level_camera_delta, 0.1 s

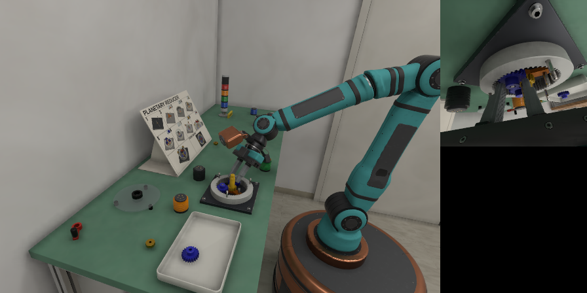R 72 485 766, -51 76 -40, 62 0 -79, 27. Camera 537, 1 42 91, 100 -4 0

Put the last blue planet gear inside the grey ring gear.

R500481501500500500508
